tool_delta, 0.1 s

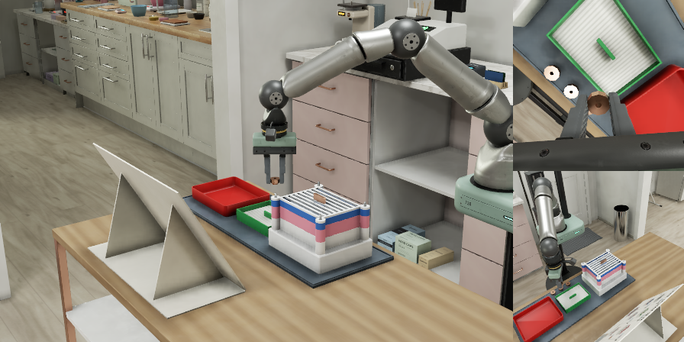R 34 657 1832, 0 100 -1, -100 0 4, 24. Base. Camera 771, -1 33 94, 100 2 0

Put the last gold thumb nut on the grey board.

R453501522500499544476
